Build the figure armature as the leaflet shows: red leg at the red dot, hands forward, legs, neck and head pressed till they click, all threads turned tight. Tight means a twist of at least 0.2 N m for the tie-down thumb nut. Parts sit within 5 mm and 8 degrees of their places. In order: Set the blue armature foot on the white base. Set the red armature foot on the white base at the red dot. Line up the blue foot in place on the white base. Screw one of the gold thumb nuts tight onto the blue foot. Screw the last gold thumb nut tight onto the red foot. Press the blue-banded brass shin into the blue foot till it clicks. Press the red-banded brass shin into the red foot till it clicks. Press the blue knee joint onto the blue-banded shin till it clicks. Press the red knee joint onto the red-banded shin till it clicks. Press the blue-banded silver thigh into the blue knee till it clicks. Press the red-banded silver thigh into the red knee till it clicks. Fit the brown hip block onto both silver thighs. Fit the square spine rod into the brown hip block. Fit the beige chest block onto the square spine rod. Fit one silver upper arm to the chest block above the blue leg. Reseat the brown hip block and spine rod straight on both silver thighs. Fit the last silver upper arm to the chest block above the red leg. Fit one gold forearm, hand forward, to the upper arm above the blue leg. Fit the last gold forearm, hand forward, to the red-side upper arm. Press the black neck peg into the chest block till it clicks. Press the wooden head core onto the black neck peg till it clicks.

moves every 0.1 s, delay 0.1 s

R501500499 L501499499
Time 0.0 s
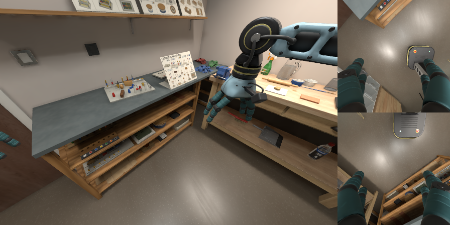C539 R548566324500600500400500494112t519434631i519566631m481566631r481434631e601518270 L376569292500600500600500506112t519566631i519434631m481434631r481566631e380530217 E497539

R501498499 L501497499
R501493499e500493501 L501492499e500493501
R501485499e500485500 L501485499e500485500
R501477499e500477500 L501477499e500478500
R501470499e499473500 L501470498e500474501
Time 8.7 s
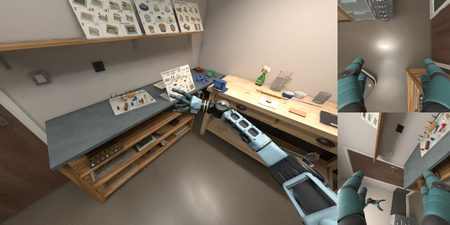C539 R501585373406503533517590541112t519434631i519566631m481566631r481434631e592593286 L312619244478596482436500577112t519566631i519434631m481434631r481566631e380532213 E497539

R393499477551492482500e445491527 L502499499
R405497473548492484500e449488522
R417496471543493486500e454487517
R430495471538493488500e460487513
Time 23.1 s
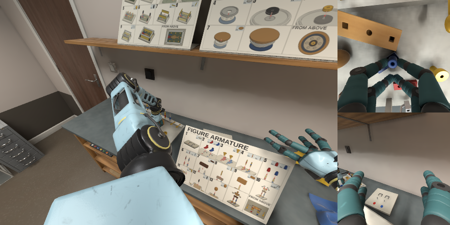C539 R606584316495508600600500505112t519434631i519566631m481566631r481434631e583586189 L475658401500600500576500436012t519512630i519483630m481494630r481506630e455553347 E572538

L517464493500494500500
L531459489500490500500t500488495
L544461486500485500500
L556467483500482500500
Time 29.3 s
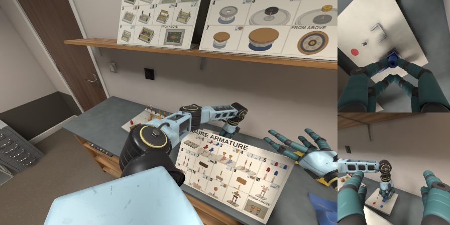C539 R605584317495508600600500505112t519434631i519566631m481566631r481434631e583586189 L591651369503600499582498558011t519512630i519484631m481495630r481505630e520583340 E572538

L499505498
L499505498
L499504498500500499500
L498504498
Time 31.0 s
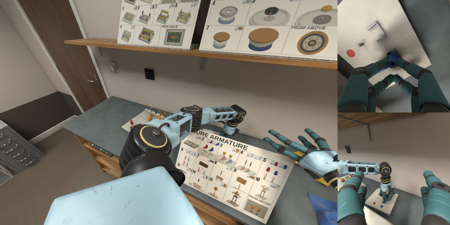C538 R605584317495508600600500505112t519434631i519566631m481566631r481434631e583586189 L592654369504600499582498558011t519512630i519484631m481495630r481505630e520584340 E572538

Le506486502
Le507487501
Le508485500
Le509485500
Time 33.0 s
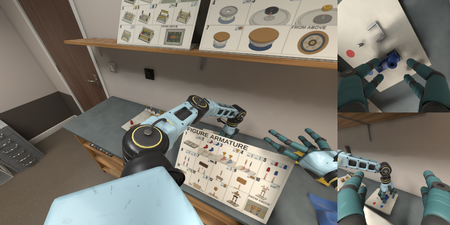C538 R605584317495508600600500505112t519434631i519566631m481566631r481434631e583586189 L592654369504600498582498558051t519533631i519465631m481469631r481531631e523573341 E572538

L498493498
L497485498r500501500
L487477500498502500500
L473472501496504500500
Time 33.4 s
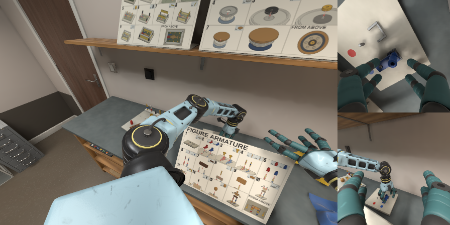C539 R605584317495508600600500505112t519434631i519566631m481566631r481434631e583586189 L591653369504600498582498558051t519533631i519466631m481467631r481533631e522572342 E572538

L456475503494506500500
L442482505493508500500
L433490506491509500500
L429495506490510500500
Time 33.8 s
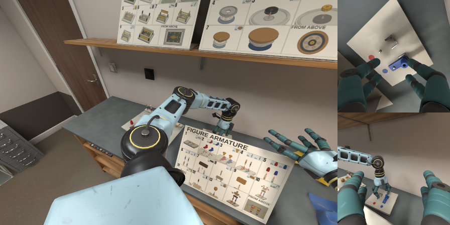C538 R605584317495508600600500505112t519434631i519566631m481566631r481434631e583586189 L579645370504600493585500553051t519533631i519466631m481467631r481533631e507567350 E572538

L427498506490510499500
L427499506490510499500
L426499506490510499500
L426499507490510499500
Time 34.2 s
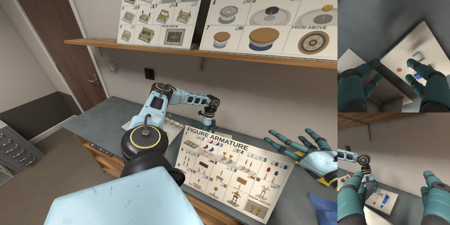C539 R605584316495508600600500505112t519434631i519566631m481566631r481434631e583586189 L556644373504598483591504542051t519533631i519466631m481467631r481533631e486565354 E572538

L426500507490510498500
L426500507489510498500
L426500507489510497500
L426499507490510497500
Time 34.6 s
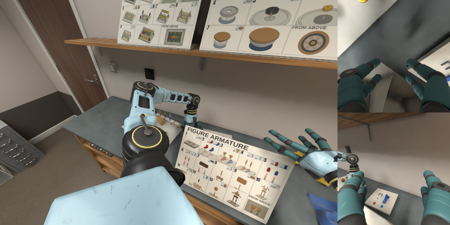C539 R605584316495508600600500505112t519434631i519566631m481566631r481434631e583586189 L531644375504596471595506531051t519533631i519466631m481467631r481533631e468563352 E572538

Re499500501 L426499507490509497500e468497489
L426500506491509497500
L428501506490509496500
L430503506491509496500
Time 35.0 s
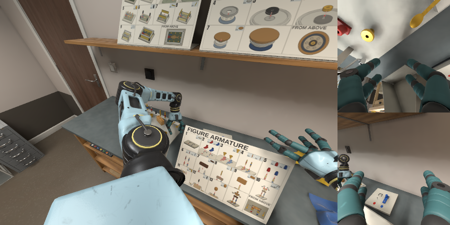C539 R605584316495508600600500505112t519434631i519566631m481566631r481434631e583586189 L506644378504592460598505519051t519533631i519466631m481467631r481533631e456561348 E572538

L435506506492508497500
L442509505493507497500
L456513503495505498500
L471514502496504499500
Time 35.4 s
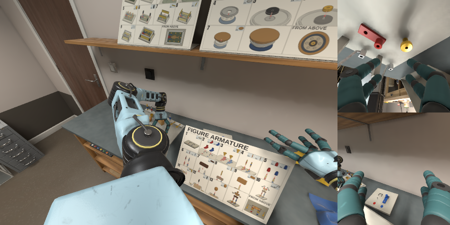C539 R606584316495508600600500505112t519434631i519566631m481566631r481434631e583586189 L484646380504587450600501509051t519533631i519466631m481467631r481533631e453561346 E572538

L485511501
L494506500
hold
L499499498501500500500
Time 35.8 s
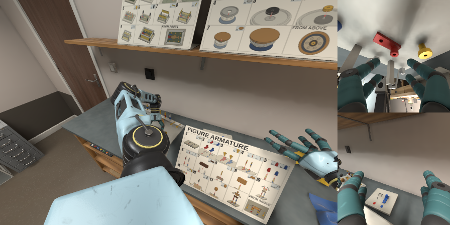C539 R606584316495508600600500505112t519434631i519566631m481566631r481434631e583586189 L476651380503585447600500506051t519533631i519466631m481467631r481533631e455562347 E572538

L499499498
hold
L500501499t500495500i500505500m500505500r500495500
L501505499500499499500
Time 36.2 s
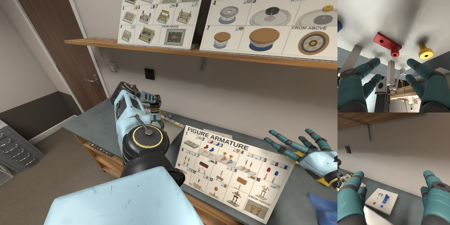C539 R606584316495508600600500505112t519434631i519566631m481566631r481434631e583586189 L476651380503585447600500506051t519533631i519466631m481467631r481533631e455562347 E572538

L502509499i500505500m500505500r500495500
L501511499t500495500i500505500m500505500r500495500
L500510499t500496500i500505500m500505500r500495500
L499509499t500496500i500505500m500505500r500494500
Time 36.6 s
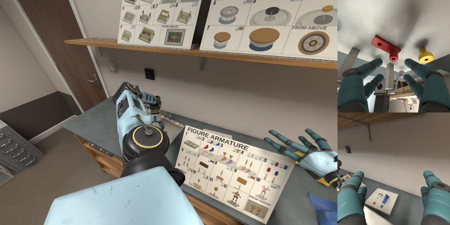C539 R606584316495508600600500505112t519434631i519566631m481566631r481434631e583586189 L476653380504585447600500507041t519528631i519471631m481471631r481528631e457563348 E572538

L499506499t500496500i500505500m500505500r500494500
Lt500496500i500505500m500505500r500494500
Lt500496500i500505500m500505500r500494500
L499500498t500496500i500505500m500505500r500494500
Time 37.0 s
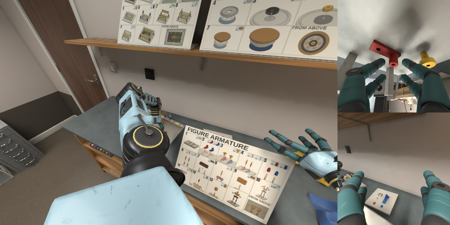C539 R605584316495508600600500505112t519434631i519566631m481566631r481434631e583586189 L476656381504585447600499507030t519523631i519477631m481477631r481522631e459564349 E572538

Lt500496500i500505500m500505500r500494500
Lt500496500i500505500m500505500r500494500
Lt500496500i500505500m500505500r500494500
Lt500496500i500505500m500505500r500494500
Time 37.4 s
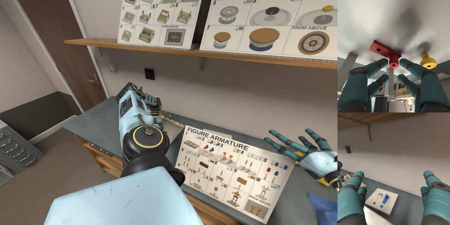C539 R606584316495508600600500505112t519434631i519566631m481566631r481434631e583586189 L476656381504585447600500507020t519518631i519482631m481483631r481515631e459564349 E572538

Lt500496500i500505500m500505500r500494500
Lt500501500i500501500m500505500r500494500
Lt500501500m500505500r500494500
Li500500499m500505500
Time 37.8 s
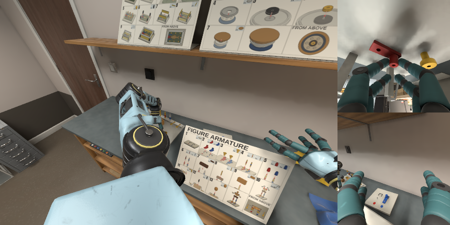C539 R605584316495508600600500505112t519434631i519566631m481566631r481434631e583586189 L476656381504585447600500507014t519515631i519485632m481488631r481509631e459564349 E572538

Lm500505500
Lm500505500
Lt500496499i500508498m500506497r500493497
Lt500490497i500516494m500514493r500484492
L500498498t500485494i500523490m500520488r500477487
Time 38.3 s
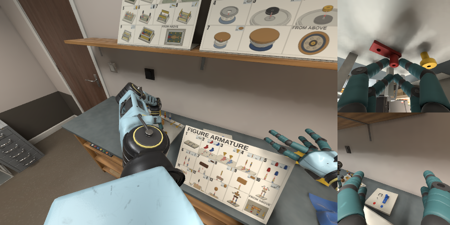C539 R605584316495508600600500505112t519434631i519566631m481566631r481434631e583586189 L476656381504585447600500507015t519516631i519485631m481493632r481506632e459564349 E572538

L500492498i500521490
L501484498
L508473498502496501500
L518464497503491503500i500521490
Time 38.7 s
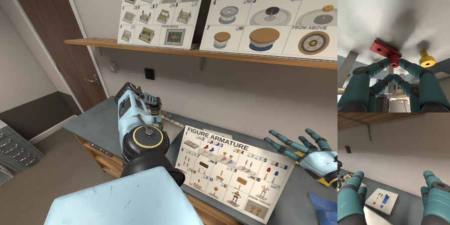C539 R605584316495508600600500505112t519434631i519566631m481566631r481434631e583586189 L477655380504585447600500507011t519514630i519487631m481494631r481504631e458563348 E572538

L534463497506483504500
L547468496507476505500
L559478496508470505500
L566486496509466505500
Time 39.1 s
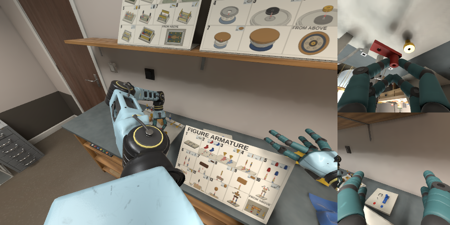C539 R606584316495508600600500505112t519434631i519566631m481566631r481434631e583586189 L487643380508588454597503523011t519514630i519487631m481494631r481504631e451559345 E572538

L570493496508464503500
L572496496508463502500e508503505
L573498495506462500500
L573498496506461498500
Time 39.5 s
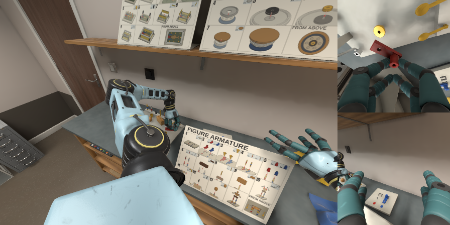C539 R605584316495508600600500505112t519434631i519566631m481566631r481434631e583586189 L510640380519593469580504560011t519514630i519487631m481494631r481504631e451558345 E572538

L573499495505461496500
L573499495504461495500
L573499495502462493500
L573499496501462492500
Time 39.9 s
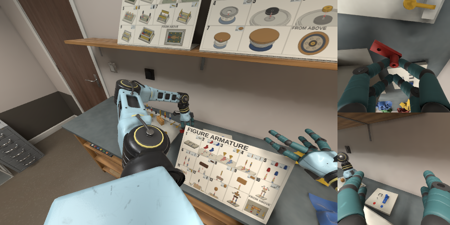C539 R605584316495508600600500505112t519434631i519566631m481566631r481434631e583586189 L535640380531594486545498589011t519514630i519487631m481494631r481504631e458559349 E572538

L572500495500463490500
L569502495499464489500
L563505495499468488500
L556509496499472489500
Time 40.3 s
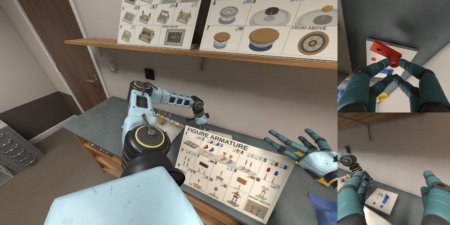C539 R605584316495508600600500505112t519434631i519566631m481566631r481434631e583586189 L560640379543590503502496600011t519514630i519487631m481494631r481504631e469563353 E572538

L541513496499479491500
L527515497499486494500
L513512498500493496500
hold
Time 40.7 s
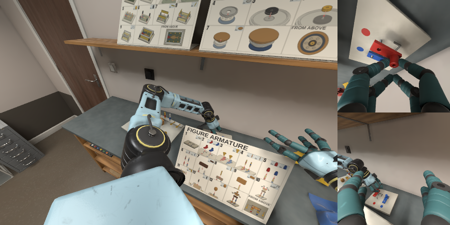C539 R605584316495508600600500505112t519434631i519566631m481566631r481434631e583586189 L576644379550586513475500597011t519514630i519487631m481494631r481504631e479567354 E572538

hold
hold
hold
hold
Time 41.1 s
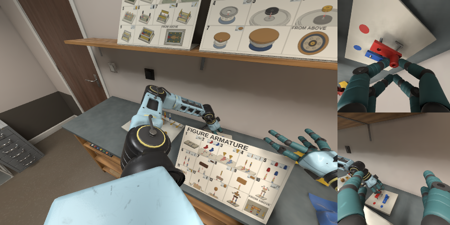C539 R605584316495508600600500505112t519434631i519566631m481566631r481434631e583586189 L578646379551585515472500596011t519514630i519487631m481494631r481504631e481568354 E572538

hold
hold
L500499499
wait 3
L499499499499499501500
L499501499498499502500
L500502499497500502500
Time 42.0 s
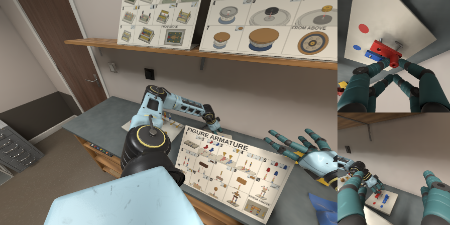C539 R605584316495508600600500505112t519434631i519566631m481566631r481434631e583586189 L578646379550585515472500596011t519514630i519487631m481494631r481504631e481568354 E572538

L500504498
L499505498
L499506498
L499506498
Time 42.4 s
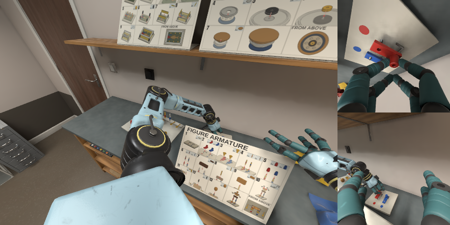C539 R605584316495508600600500505112t519434631i519566631m481566631r481434631e583586189 L578648379549586512472502596011t519514630i519487631m481494631r481504631e483569354 E572538

L499506499
L499506499
L499506499
L499506498
